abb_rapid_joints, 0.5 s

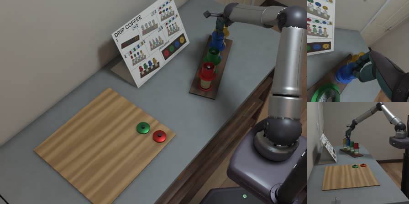R joints 56 51 27 76 -59 30 53, 566 -436 1052, 0 0 -100, 61 -79 0, 5, tips 15 35 124, 24 59 126, 6 52 124, -10 43 56, -22 42 51. Torso joints 804. Base. Camera -11 747 2180, 39 -46 -80, -76 -65 0
MoveAbsJ [56.2,51.0,27.1,75.6,-58.5,29.5,53.0], vmax, fine, tool0;
g_MoveTo 5.4;
Set_thumb [15.4,35.0,124.1];
Set_index [24.0,58.7,125.7];
Set_middle [5.9,52.1,124.3];
Set_ring [-10.0,42.5,56.0];
Set_little [-21.7,41.6,51.1];
Set_torso [804.4];
Set_base [0.0,0.0,0.0];

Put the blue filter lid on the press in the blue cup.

MoveAbsJ [56.5,51.1,26.7,76.1,-58.7,28.7,53.1], vmax, fine, tool0;
g_MoveTo 0.0;
Set_thumb [18.8,45.2,121.1];
Set_index [21.8,47.8,121.7];
Set_ring [-10.1,42.8,55.6];
Set_little [-21.1,40.8,51.8];
Set_base [0.0,0.1,0.0];
